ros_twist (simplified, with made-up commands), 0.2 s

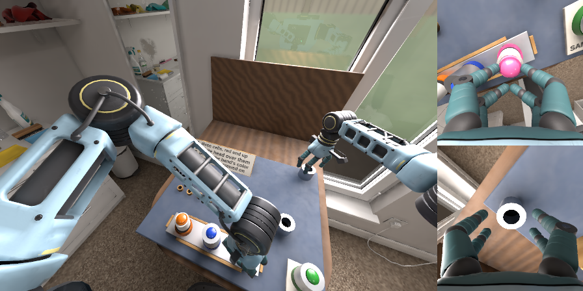R 595 -323 85, 0 0 -100, -50 87 0, 70, tips 18 -43 131, 19 43 131, -19 43 131, -19 -43 131. L 240 -40 99, 0 0 -100, -63 -78 0, 30, tips 19 23 131, 19 -23 130, -19 -8 127, -19 7 126. Base. Camera 136 9 595, 71 9 -69, 13 -99 0

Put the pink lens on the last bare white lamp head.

right_twist: {linear: {x: 0.000, y: 0.000, z: 0.000}, angular: {x: 0.00, y: 0.00, z: 0.00}}
right_gripper: {position: 0.070}
right_thumb: {thumb_x: 0.000, thumb_y: 0.000, thumb_z: 0.000}
right_index: {index_x: 0.000, index_y: 0.000, index_z: 0.000}
right_middle: {middle_x: 0.000, middle_y: 0.000, middle_z: 0.000}
right_ring: {ring_x: 0.000, ring_y: 0.000, ring_z: 0.000}
left_twist: {linear: {x: 0.000, y: 0.000, z: 0.000}, angular: {x: 0.00, y: 0.00, z: 0.00}}
left_gripper: {position: 0.015}
left_thumb: {thumb_x: 0.000, thumb_y: 0.000, thumb_z: 0.000}
left_index: {index_x: 0.000, index_y: 0.000, index_z: 0.000}
left_middle: {middle_x: 0.000, middle_y: 0.000, middle_z: 0.000}
left_ring: {ring_x: 0.000, ring_y: 0.000, ring_z: 0.000}
cmd_vel: {linear: {x: 0.000, y: 0.000}, angular: {z: 0.00}}
